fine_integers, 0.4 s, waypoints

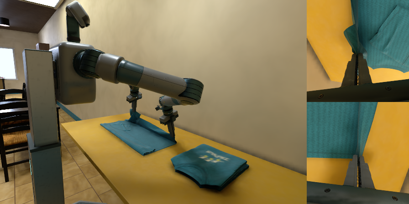R 594 -245 867, 31 0 -95, 95 0 31, 4. L 584 217 948, 23 37 -90, -96 -4 -27, 4. Base. Camera -206 -978 1293, 63 75 -18, 77 -64 3
59390,-24538,86683,20462,20543,3324,397,58354,21693,94777,-19906,18133,1071,359,0,0,0

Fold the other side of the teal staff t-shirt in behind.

56764,-24608,86151,19988,20063,4064,0,52169,21697,92980,-21779,15821,-502,0,-12,0,0
